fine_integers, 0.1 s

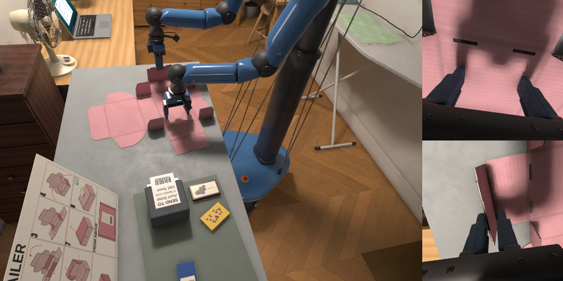R 504 -189 85, 0 9 -100, -6 99 9, 19. L 482 74 17, 1 -13 -99, 100 6 0, 85. Base. Camera 648 910 833, -25 -60 -76, -95 30 7
50429,-18933,8481,-988,31306,1403,1868,48210,7374,1651,20851,22118,-1319,8501,0,0,0

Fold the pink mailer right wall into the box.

50588,-19197,6015,-1109,31282,3087,129,48079,7278,503,20786,22123,-1441,8571,2,-2,2
